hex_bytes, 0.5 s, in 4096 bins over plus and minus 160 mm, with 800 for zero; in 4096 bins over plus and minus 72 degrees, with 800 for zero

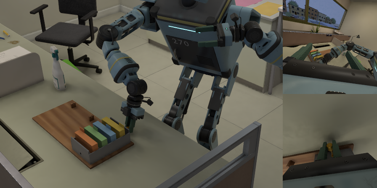R -105 1139 1546, -22 96 -19, 65 0 -76, 17. L 204 680 1524, -100 7 3, 2 -8 100, 110. Base. Camera 1164, -2 52 85, 100 4 0

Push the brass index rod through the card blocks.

71C7FD847800800800ED9800800800800800800000800800800
